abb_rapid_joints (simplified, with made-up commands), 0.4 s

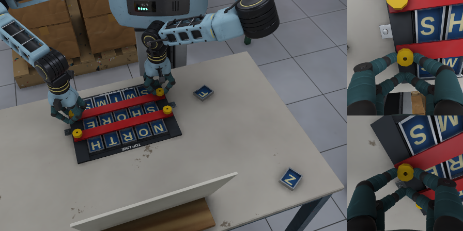R joints 88 76 -104 125 -100 78 148, 377 -287 43, 0 0 -100, 13 99 0, 21, tips 19 -18 130, 19 19 131, -19 6 127, -19 -4 126. L joints 103 9 -114 127 88 -65 -144, 251 -8 42, 0 1 -100, 19 -98 -1, 21, tips 18 18 131, 19 -19 130, -19 -6 126, -19 5 126. Torso joints 706. Base. Camera 1066 32 900, -63 1 -78, 1 100 0
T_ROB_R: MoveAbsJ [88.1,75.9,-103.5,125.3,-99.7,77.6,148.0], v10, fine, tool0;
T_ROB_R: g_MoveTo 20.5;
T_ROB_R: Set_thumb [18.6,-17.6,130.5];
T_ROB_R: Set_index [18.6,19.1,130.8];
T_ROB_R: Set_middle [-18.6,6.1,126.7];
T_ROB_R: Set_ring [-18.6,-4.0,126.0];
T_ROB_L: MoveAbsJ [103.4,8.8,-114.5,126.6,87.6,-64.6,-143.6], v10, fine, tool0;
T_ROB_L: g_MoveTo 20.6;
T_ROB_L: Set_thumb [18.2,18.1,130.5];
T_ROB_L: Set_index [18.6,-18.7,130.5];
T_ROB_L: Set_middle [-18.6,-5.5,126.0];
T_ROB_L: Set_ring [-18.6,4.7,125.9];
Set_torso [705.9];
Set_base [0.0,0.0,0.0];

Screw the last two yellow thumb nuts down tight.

T_ROB_R: MoveAbsJ [87.4,74.9,-102.8,125.7,-99.6,77.8,124.1], v20, fine, tool0;
T_ROB_R: g_MoveTo 36.1;
T_ROB_R: Set_thumb [18.8,-27.0,130.7];
T_ROB_R: Set_index [18.6,27.5,131.0];
T_ROB_R: Set_middle [-18.6,18.9,128.6];
T_ROB_R: Set_ring [-18.6,-17.6,128.4];
T_ROB_L: MoveAbsJ [102.1,8.1,-113.4,124.7,87.9,-65.8,-119.5], v20, fine, tool0;
T_ROB_L: g_MoveTo 35.5;
T_ROB_L: Set_thumb [18.2,26.0,130.4];
T_ROB_L: Set_index [18.6,-27.1,130.8];
T_ROB_L: Set_middle [-18.6,-18.2,128.6];
T_ROB_L: Set_ring [-18.6,17.8,128.5];
Set_base [0.1,0.2,0.0];
